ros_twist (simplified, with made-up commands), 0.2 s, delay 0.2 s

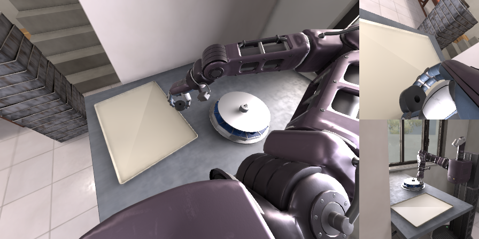R 393 -126 153, -3 -3 -100, 61 79 -4, 38, tips 13 11 105, 20 61 105, 6 61 106, -8 35 48, -18 35 43. Base. Head -20 57. Camera 116 -26 509, 51 -18 -84, -34 -94 0

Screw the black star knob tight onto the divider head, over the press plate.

twist: {linear: {x: -0.057, y: -0.263, z: -0.003}, angular: {x: 0.07, y: -0.02, z: 0.40}}
gripper: {position: 0.023}
thumb: {thumb_x: 0.000, thumb_y: 0.000, thumb_z: 0.000}
index: {index_x: 0.000, index_y: 0.000, index_z: 0.000}
middle: {middle_x: 0.000, middle_y: 0.000, middle_z: 0.000}
ring: {ring_x: 0.000, ring_y: 0.000, ring_z: 0.000}
little: {little_x: 0.000, little_y: 0.000, little_z: 0.000}
cmd_vel: {linear: {x: 0.000, y: 0.000}, angular: {z: 0.00}}
head: {pan: 0.00, tilt: 0.00}
